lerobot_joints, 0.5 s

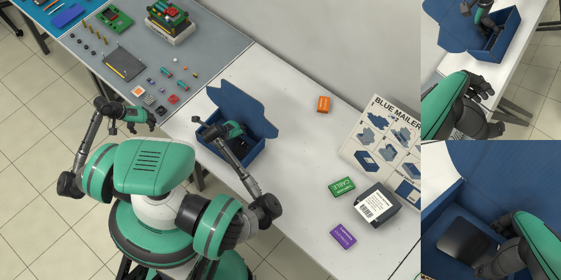R joints 46 15 -56 110 5 -104 67, 479 -6 51, 0 0 -100, 98 -22 0, 76, tips 15 6 127, 21 97 127, 4 95 125, -13 95 121, -28 97 106. L joints -10 37 37 139 79 -98 -30, 325 297 126, 0 0 -100, -65 76 0, 50, tips 15 -14 125, 21 -79 126, 4 -79 125, -13 -80 121, -28 -82 109. Torso joints 229. Base. Camera -309 -478 1699, 40 28 -87, 47 -88 -7
{"right_j1.pos": 45.6, "right_j2.pos": 15.0, "right_j3.pos": -55.6, "right_j4.pos": 109.9, "right_j5.pos": 5.5, "right_j6.pos": -104.3, "right_j7.pos": 66.9, "right_grip.pos": 79, "right_thumb_x.pos": 15.0, "right_thumb_y.pos": 5.7, "right_thumb_z.pos": 126.6, "right_index_x.pos": 20.7, "right_index_y.pos": 97.2, "right_index_z.pos": 126.8, "right_middle_x.pos": 4.3, "right_middle_y.pos": 95.2, "right_middle_z.pos": 125.5, "right_ring_x.pos": -12.8, "right_ring_y.pos": 95.1, "right_ring_z.pos": 121.4, "right_little_x.pos": -27.6, "right_little_y.pos": 96.5, "right_little_z.pos": 106.4, "left_j1.pos": -10.0, "left_j2.pos": 36.9, "left_j3.pos": 36.6, "left_j4.pos": 139.1, "left_j5.pos": 78.9, "left_j6.pos": -98.2, "left_j7.pos": -29.5, "left_grip.pos": 52, "left_thumb_x.pos": 14.9, "left_thumb_y.pos": -14.3, "left_thumb_z.pos": 124.6, "left_index_x.pos": 21.0, "left_index_y.pos": -78.9, "left_index_z.pos": 125.5, "left_middle_x.pos": 3.8, "left_middle_y.pos": -79.2, "left_middle_z.pos": 125.2, "left_ring_x.pos": -12.6, "left_ring_y.pos": -79.9, "left_ring_z.pos": 121.4, "left_little_x.pos": -27.6, "left_little_y.pos": -82.2, "left_little_z.pos": 108.9, "t1.pos": 229.0, "forward.pos": 0.0, "left.pos": 0.0, "turn_left.pos": 0.0}

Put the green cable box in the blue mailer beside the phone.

{"right_j1.pos": 48.2, "right_j2.pos": 21.1, "right_j3.pos": -49.7, "right_j4.pos": 123.0, "right_j5.pos": 14.8, "right_j6.pos": -110.8, "right_j7.pos": 57.0, "right_grip.pos": 84, "right_thumb_x.pos": 15.0, "right_thumb_y.pos": -1.5, "right_thumb_z.pos": 124.4, "right_index_x.pos": 20.6, "right_index_y.pos": 93.0, "right_index_z.pos": 125.8, "right_middle_x.pos": 4.3, "right_middle_y.pos": 94.2, "right_middle_z.pos": 125.5, "right_ring_x.pos": -12.9, "right_ring_y.pos": 94.4, "right_ring_z.pos": 121.5, "right_little_x.pos": -27.3, "right_little_y.pos": 94.4, "right_little_z.pos": 106.9, "left_j1.pos": -9.9, "left_j2.pos": 37.0, "left_j3.pos": 36.5, "left_j4.pos": 139.3, "left_j5.pos": 78.9, "left_j6.pos": -98.2, "left_j7.pos": -29.2, "left_grip.pos": 51, "left_thumb_x.pos": 14.8, "left_thumb_y.pos": -14.4, "left_thumb_z.pos": 124.6, "left_index_x.pos": 20.9, "left_index_y.pos": -78.5, "left_index_z.pos": 124.7, "left_middle_x.pos": 3.8, "left_middle_y.pos": -79.1, "left_middle_z.pos": 124.5, "left_ring_x.pos": -12.6, "left_ring_y.pos": -79.9, "left_ring_z.pos": 121.3, "left_little_x.pos": -27.6, "left_little_y.pos": -82.5, "left_little_z.pos": 108.8, "t1.pos": 228.5, "forward.pos": 0.0, "left.pos": 0.1, "turn_left.pos": 0.0}
